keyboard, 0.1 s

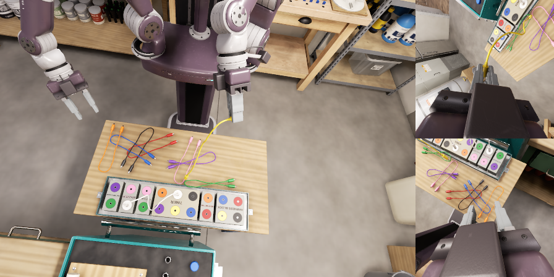R -336 627 367, 33 83 -45, -84 4 -54, 44. L 123 456 279, 21 78 -60, -16 63 76, 11. Base. Camera 873, 10 90 42, 99 -11 0

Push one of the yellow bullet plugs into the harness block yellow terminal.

R> d19 f14 s16 k1 L> a15 r15 s6 k4 e8 l3 x11
